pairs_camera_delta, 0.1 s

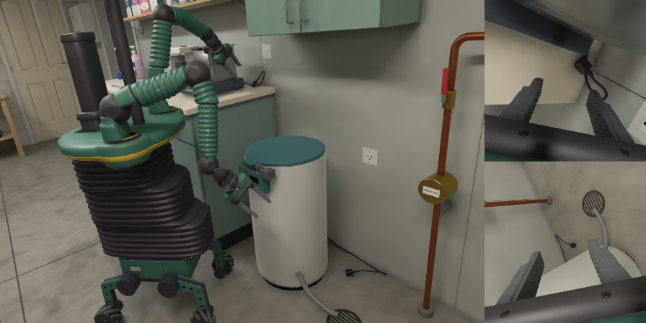R 71 172 1306, 72 61 33, -65 76 1, 62. L -37 -517 1950, 57 53 63, 46 -84 28, 62. Base. Camera 1260, -11 -93 -36

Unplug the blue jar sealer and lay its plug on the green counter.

R: position x=+0 y=+0 z=+0 rotation rx=-0.1 ry=+0.0 rz=+0.0 grip=+1 | L: position x=-2 y=-1 z=-2 rotation rx=-0.3 ry=-0.1 rz=+0.2 | base forward=+0 left=+0 turn_left=+0.0
